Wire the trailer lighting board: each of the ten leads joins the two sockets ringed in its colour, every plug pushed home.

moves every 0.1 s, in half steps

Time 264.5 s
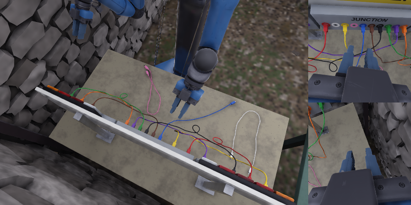C568 R396671407460574446419500559027e462689467 L508672306461575446419500559026e550687388

R500464500e504460502 L500462500e502460503
R500474500e510460508 L500472500e505462511
R500488500e510476508 Le505478511
hold
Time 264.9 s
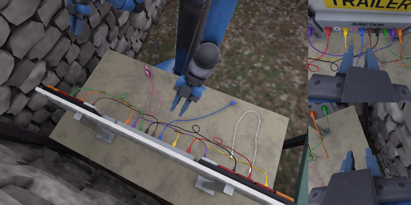C568 R396666407460574446419500559027e464681468 L508666306461575446419500559026e551679390

hold
R500498500
L500498500
L504500502501500502500
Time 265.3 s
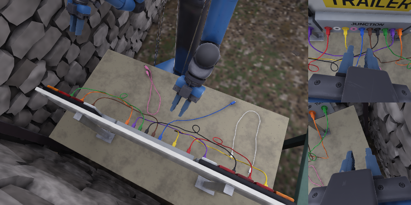C568 R396666407460574446419500559027e464682468 L508666306461575446419500559026e551680390

L515510507505494504500
L530524511511488505500
L554544518522478507500
L576560525531468510500
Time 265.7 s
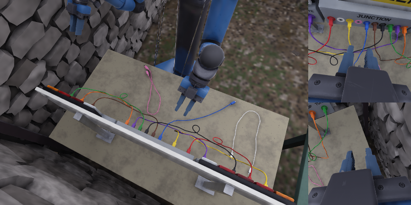C568 R396666407460574446419500559027e464681468 L515672309463578450414492551026e553680394

L588570531535464512500
L592576533537462511500
L592576533537460511500
L590576534536460513500
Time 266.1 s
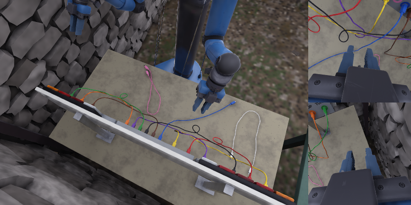C568 R396666407460574446419500559027e464681468 L535688316468587462406474520026e558682403

L590574534535460512500
L590574534537460511500
L589574535537460511500
L589572535535460512500
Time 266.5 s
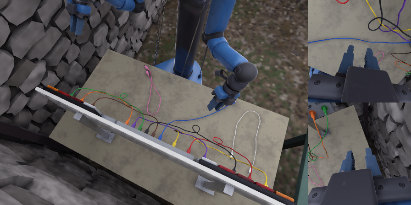C568 R396666407460574446419500559027e464681468 L554704323468592478409464482026e558682408

L588572538535458512500
L586572539534458510500
L585572538534460510500
L585574538535460512500
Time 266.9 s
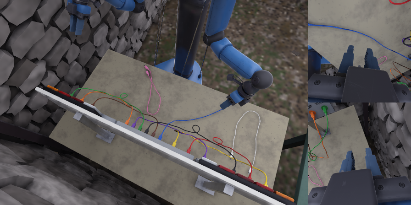C568 R396666407460574446419500559027e463681468 L573721332463593492424465446026e559682407

L584574539535460512500
L582574540536458513500
L579576540540458516500
L572574540542462517500
